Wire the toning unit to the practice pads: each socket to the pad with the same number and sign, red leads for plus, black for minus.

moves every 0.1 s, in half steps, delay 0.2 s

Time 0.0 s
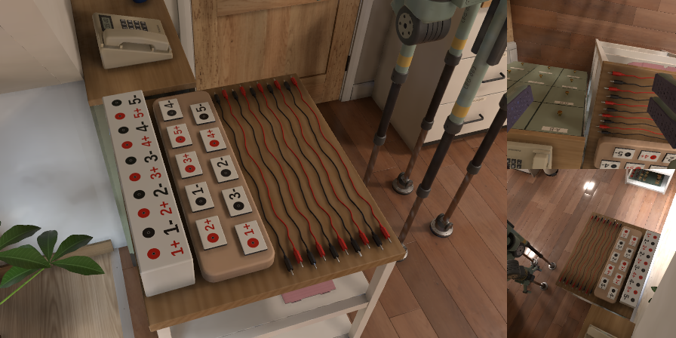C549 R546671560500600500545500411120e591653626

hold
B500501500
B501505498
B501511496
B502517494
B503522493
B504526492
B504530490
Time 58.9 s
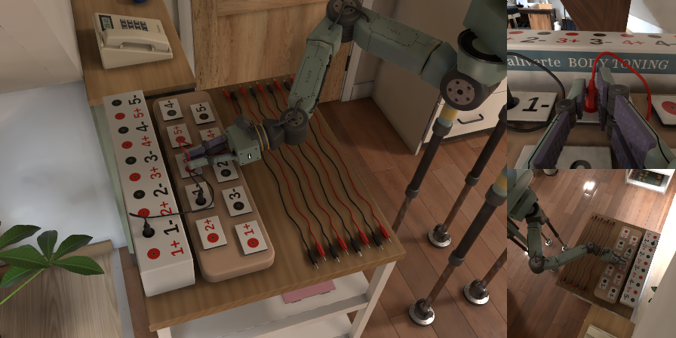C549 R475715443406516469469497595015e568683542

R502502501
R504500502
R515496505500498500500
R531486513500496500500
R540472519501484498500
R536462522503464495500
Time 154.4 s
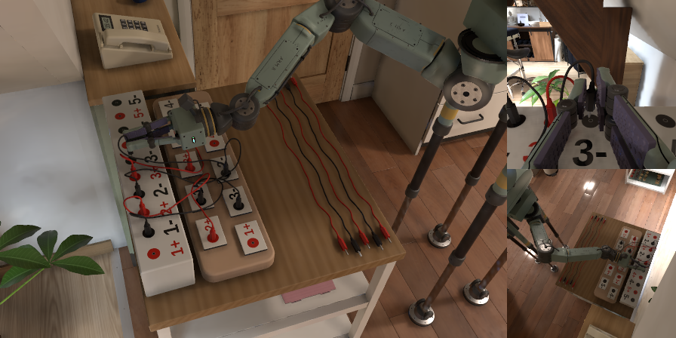C549 R444695437405508469468500595011e560662520

R502500501502500501500
R502504501507500503500
R501508498513500506500
R500510496512500508500
R499508497
R497508501
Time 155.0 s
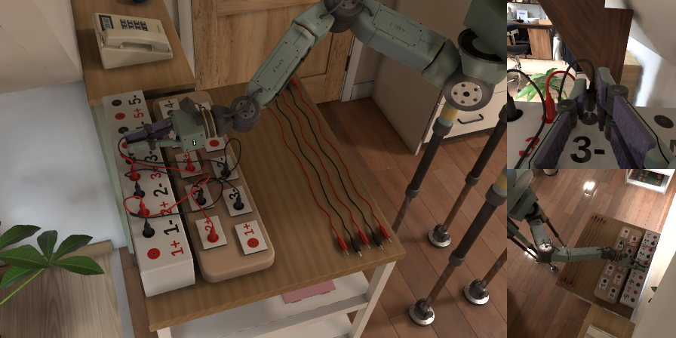C549 R445696437405507469468493595011e560662520

R496506500
R496506498
R498508499
R502510501
R502514501
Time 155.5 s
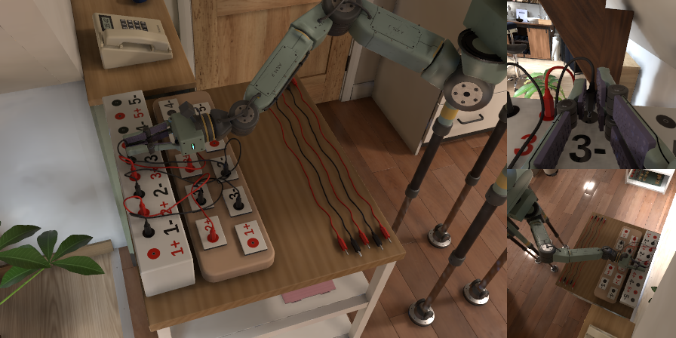C549 R444698437405507469469492595011e559664519

R500516500501500498500
R500516500
R500518500501500498500
R500522500
R500524500502500496500
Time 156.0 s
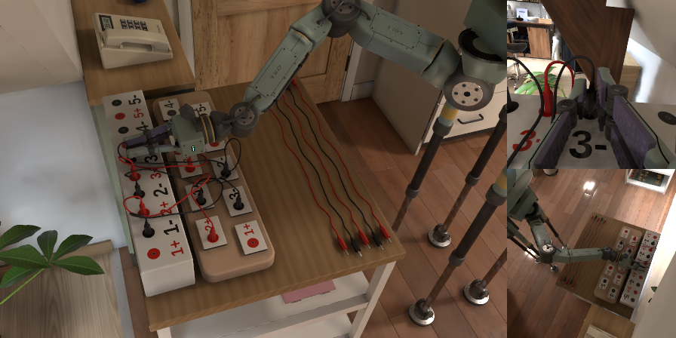C549 R444700437405507469468492595011e558665519

R500528500503500495500
R498528499
R498530499502502496500
R498534499
R498540499502500496500
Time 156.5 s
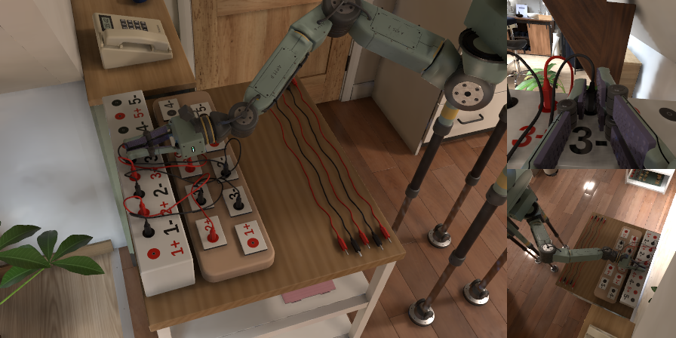C549 R444701437405509469468492594011e558665519

R498544499501500494500
R498548499
R496508498501500498500
hold
R496508498501500498500
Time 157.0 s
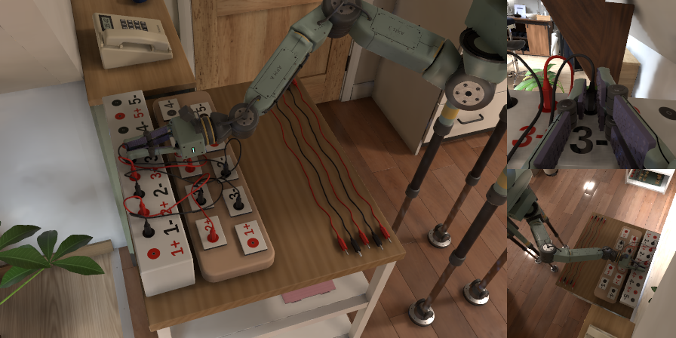C549 R444701437405509470469492595011e558665518

hold
hold
hold
R498504499501500498500
R498500499
hold
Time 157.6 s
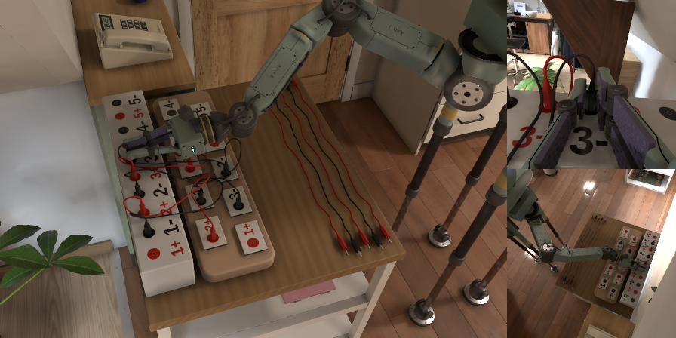C549 R444701437405510470469492595011e558664518

hold
R498500499500500500510
R500500500500500500507
hold
hold
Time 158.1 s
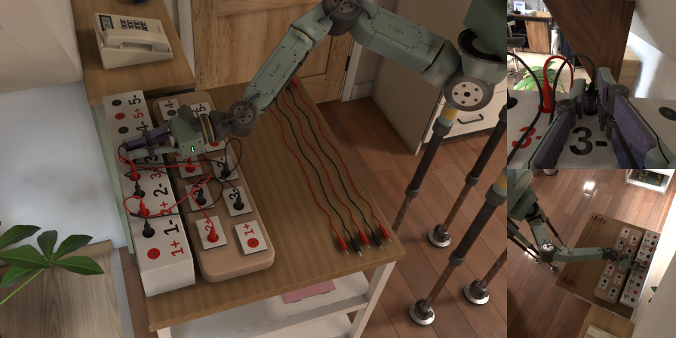C549 R444701437405511470469492595015e558663518

hold
R503500499
R508500502
R528494507
R548484510497506496500e516494535
R576470504486520491500e515500534
